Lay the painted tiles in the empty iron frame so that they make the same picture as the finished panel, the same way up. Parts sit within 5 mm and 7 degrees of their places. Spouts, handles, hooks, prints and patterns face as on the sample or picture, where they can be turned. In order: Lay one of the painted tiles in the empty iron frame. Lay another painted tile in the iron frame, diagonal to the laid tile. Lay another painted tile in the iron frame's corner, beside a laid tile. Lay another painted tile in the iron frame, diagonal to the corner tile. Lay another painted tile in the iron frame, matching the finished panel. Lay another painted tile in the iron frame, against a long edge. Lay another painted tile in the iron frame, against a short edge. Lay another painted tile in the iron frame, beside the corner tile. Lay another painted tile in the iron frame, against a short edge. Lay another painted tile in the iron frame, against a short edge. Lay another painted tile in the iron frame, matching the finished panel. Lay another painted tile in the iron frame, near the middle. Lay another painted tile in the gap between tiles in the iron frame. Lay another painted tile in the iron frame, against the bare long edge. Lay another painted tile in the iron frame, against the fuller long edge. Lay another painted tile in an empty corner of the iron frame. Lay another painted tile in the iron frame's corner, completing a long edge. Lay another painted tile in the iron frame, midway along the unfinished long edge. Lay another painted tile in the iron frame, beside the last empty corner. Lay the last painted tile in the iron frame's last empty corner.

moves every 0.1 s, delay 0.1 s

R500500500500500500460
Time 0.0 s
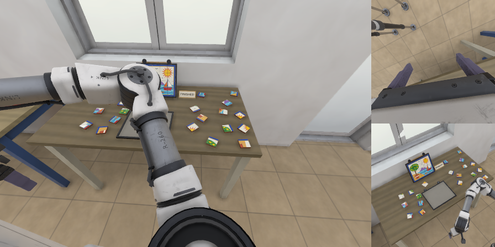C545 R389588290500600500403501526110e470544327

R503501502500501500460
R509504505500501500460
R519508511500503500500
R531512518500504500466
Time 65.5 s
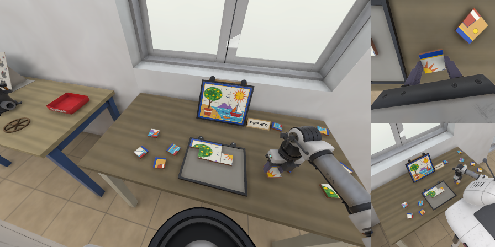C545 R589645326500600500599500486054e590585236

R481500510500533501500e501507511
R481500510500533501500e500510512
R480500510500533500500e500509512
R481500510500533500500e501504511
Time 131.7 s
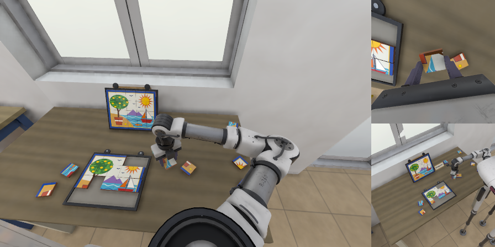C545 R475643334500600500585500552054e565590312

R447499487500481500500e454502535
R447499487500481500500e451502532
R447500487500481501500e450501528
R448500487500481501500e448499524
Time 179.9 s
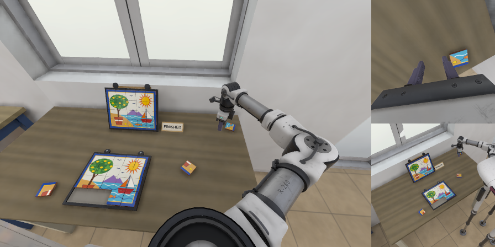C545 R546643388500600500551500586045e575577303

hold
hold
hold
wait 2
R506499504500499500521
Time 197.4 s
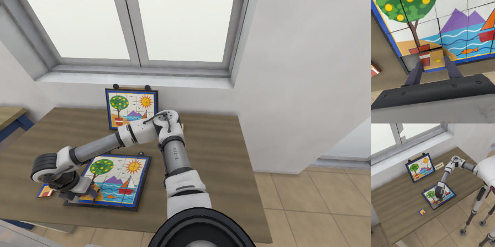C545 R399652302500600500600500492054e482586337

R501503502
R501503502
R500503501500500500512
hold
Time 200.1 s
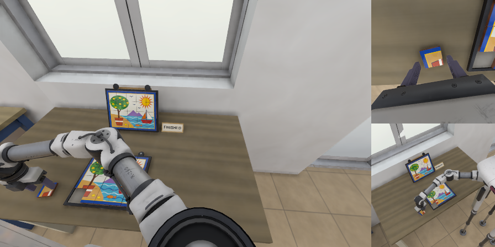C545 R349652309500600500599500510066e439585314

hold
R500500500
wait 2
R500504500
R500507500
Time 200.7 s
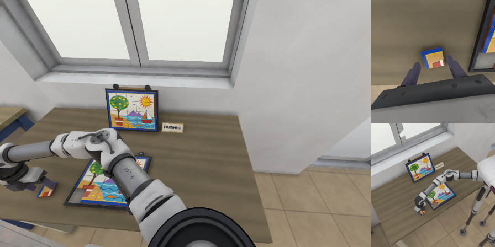C545 R349652309500600500599500511066e439585315

R500510500
R500509500
R500507499
R500504499
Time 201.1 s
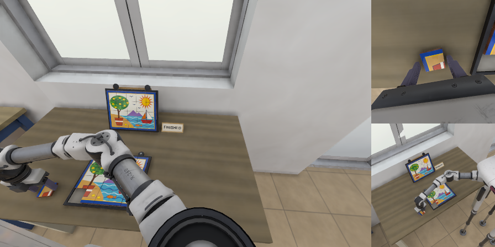C545 R349655309500600500599500510066e439587314

R500502500
hold
R500500500500499500479
hold
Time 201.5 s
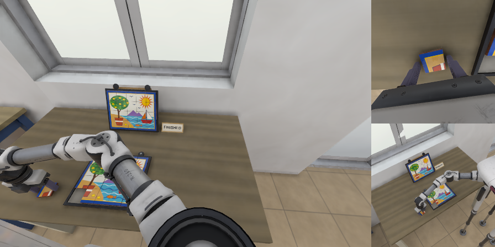C545 R349657309500600500599500511066e439587314

hold
hold
hold
hold
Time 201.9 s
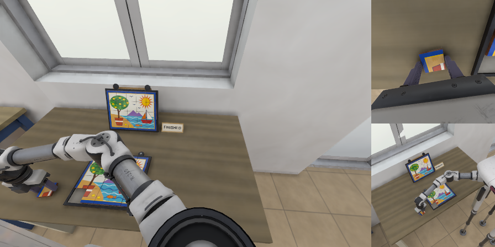C545 R349657309500600500599500511054e439587314

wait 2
R500493500
R501486500
R504481500500496500500
R509481499500491500500
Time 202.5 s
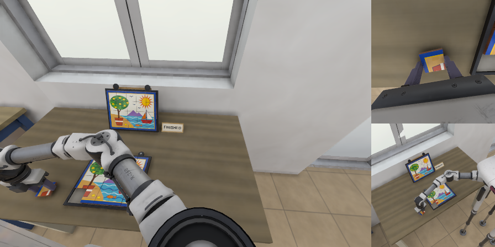C545 R349653309500600500599500512054e440585315

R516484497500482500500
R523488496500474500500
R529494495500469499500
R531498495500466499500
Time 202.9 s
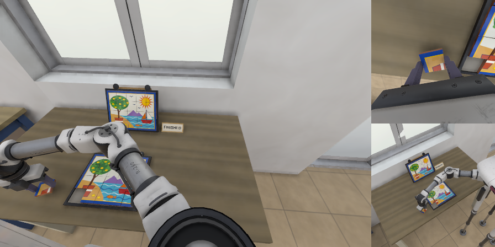C545 R355647308499600500594501535054e445582320

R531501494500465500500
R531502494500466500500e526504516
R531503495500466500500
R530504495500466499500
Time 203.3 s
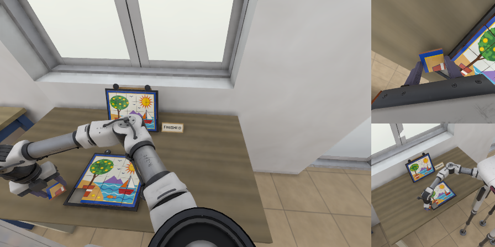C545 R370647305499600500562500579055e459583329

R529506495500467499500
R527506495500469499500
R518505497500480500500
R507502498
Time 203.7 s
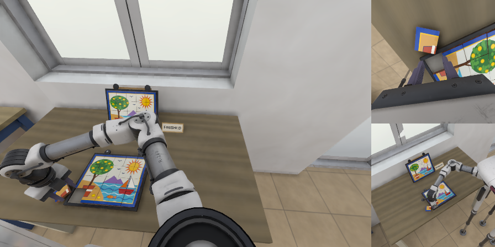C545 R380649304500600500524500597045e466583332

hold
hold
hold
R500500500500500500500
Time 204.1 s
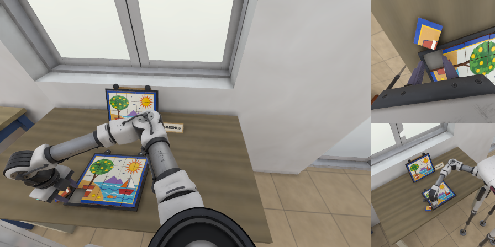C545 R382650303500600500518500598045e467583333

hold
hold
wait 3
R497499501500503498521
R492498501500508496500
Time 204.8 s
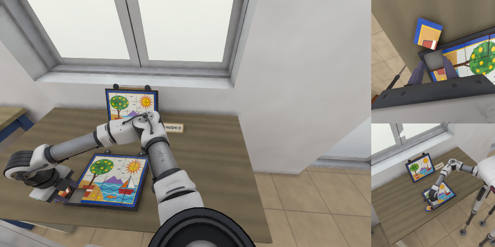C545 R382650303501600500519500598045e466583333

R484497502500516494500
R478498504500522494500
R473500505501525494500
R474503505502525494500
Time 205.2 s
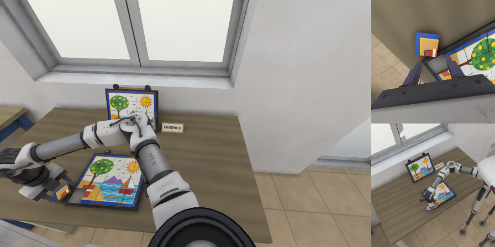C545 R373649305509600499546497589066e455582327

R479503504502520494500
R485503503502515495500
R492502502502508497500
R497502501501503499500
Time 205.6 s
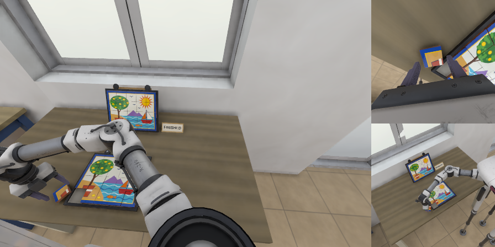C545 R367650306516599499564491576066e446583321

hold
hold
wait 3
R500504500
R500507500500500500495
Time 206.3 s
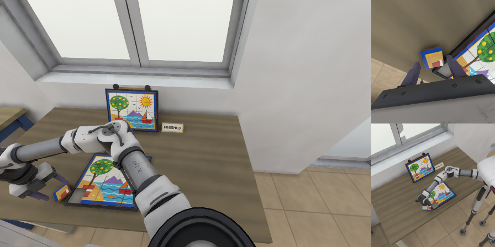C545 R367651306516599499564490576066e446583321

R501506500
hold
hold
R500501500
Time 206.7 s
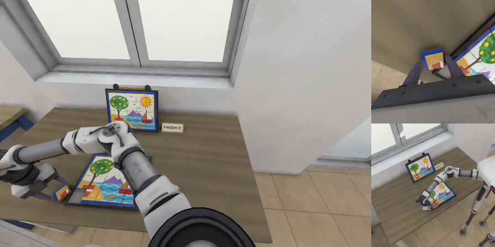C545 R367653306516599499564490576061e446584321

R500504500
R501507500
R501507500
R501505500
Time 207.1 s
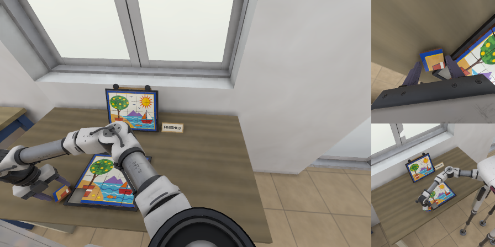C545 R367654306516599499564490576061e446584321

hold
hold
R500500500499500500484
hold
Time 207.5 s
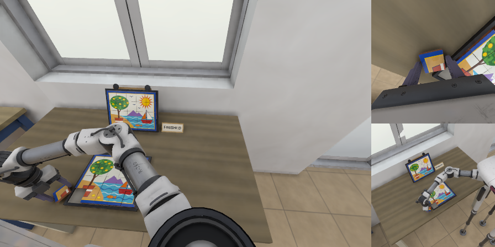C545 R367655306516599499564490576061e446585321

hold
hold
hold
hold
R500496500
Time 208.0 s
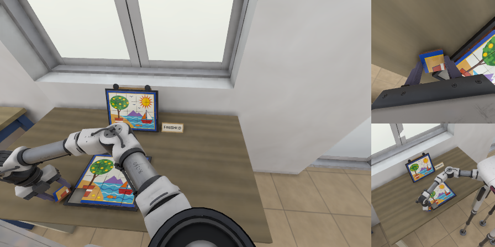C545 R367655306516599498564491576054e446585321

R500491500501500501500
R499489500501500502500
R500490500500500503500
R503490499499496504500
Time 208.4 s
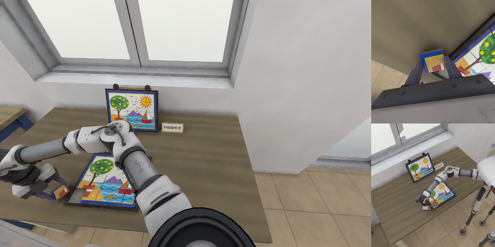C545 R367652306514599499565492576054e448583322

R508489498499491505500
R518491497499482505500
R526495495498474504500
R530500495498470504500
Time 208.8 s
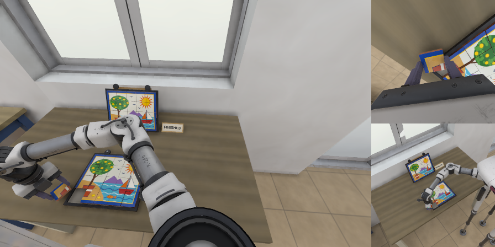C545 R374648305507600499545497589054e457581328

R530504494499470504500
R525506495500476504500
R517505496500483504500
R509504499500490502500
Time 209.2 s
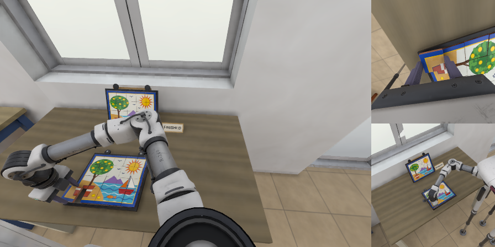C545 R383650303501600500514500599054e466582333

R504503500
R501502500500499500500
hold
hold
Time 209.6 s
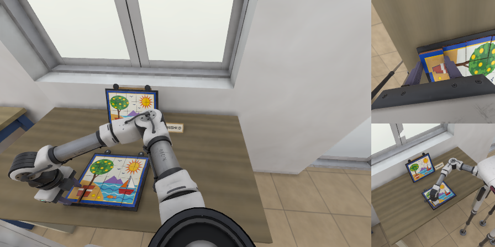C545 R385651303500600500507500600054e469583334

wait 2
R499501500499500500500
R499503500499500499500
R499505500
R500505500
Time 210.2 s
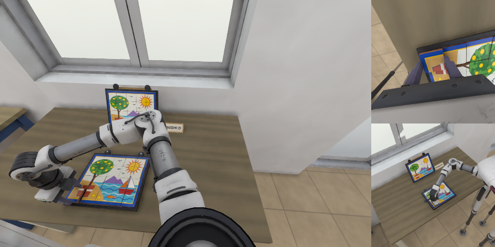C545 R385652303501600499508501600054e469583334

R502504501
R503503503
R502503502
R500502501500500500512
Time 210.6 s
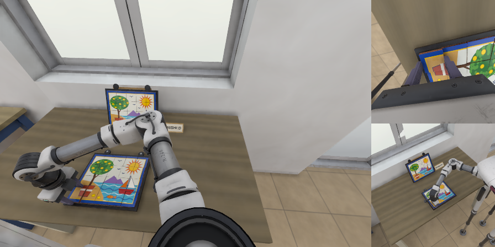C545 R385654303501600499508501600054e469584334

R500501500
hold
hold
R500500500
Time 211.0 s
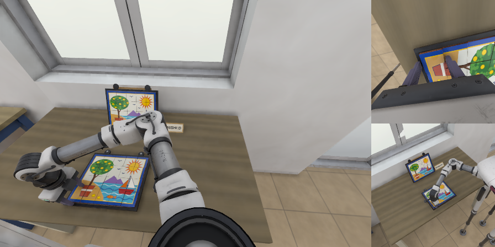C545 R385654303501600499508501600066e469584334

hold
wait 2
R500494500
R500486500500500500540
R503474499500500500540
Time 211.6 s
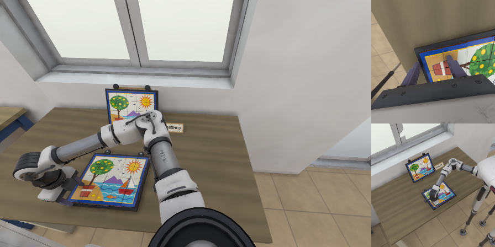C545 R385651303501600499508501600066e470583334

R507464497500500500540
R513457495500500500540e511483505
R519455493499500500527
R523458491
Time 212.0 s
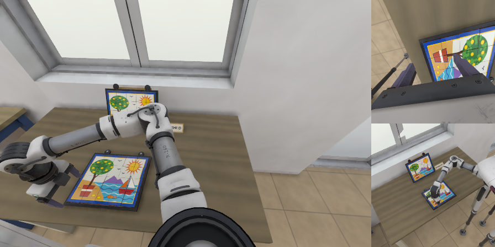C545 R389637302500600499508501600104e472577335

R524462491
R520472492
R515481494
R508491497
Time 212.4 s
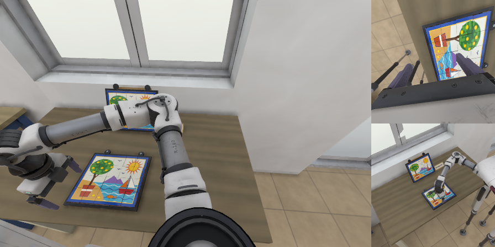C545 R398623299500600499508501600110e479570337

R503497499
hold
hold
hold
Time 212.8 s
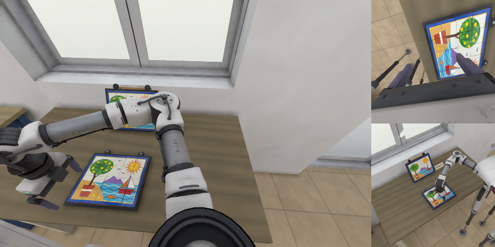C545 R399621298500600498508501600110e481569337

hold
hold
hold
hold
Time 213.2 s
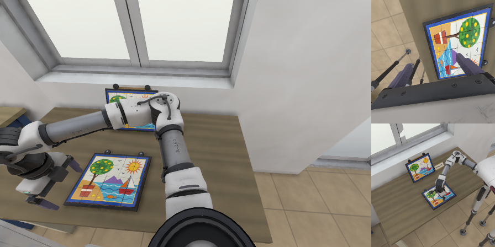C545 R399621298501600498508502600110e481569337

done
